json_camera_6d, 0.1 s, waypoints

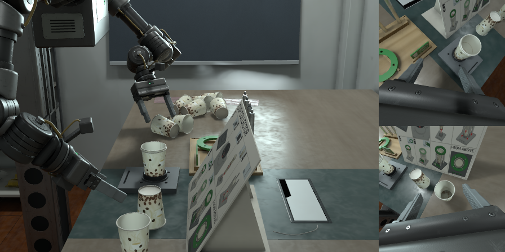R -167 127 976, 64 50 58, 53 25 -81, 92. L -93 -32 1493, 37 90 -25, -83 20 -52, 83. Base. Camera 625, -1 -94 -33
{"right": {"position": [-0.167, 0.127, 0.976], "rotation": [0.553, -0.826, 0.109, 0.534, 0.251, -0.807], "gripper": 0.092}, "left": {"position": [-0.093, -0.032, 1.493], "rotation": [0.416, -0.399, -0.817, -0.831, 0.197, -0.520], "gripper": 0.083}, "base": [0.000, 0.000, 0.000]}

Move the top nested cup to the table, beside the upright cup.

{"right": {"position": [-0.166, 0.128, 0.976], "rotation": [0.554, -0.825, 0.110, 0.533, 0.251, -0.808], "gripper": 0.092}, "left": {"position": [-0.073, -0.053, 1.581], "rotation": [0.553, -0.226, -0.802, -0.772, 0.223, -0.595], "gripper": 0.080}, "base": [0.000, 0.000, 0.000]}
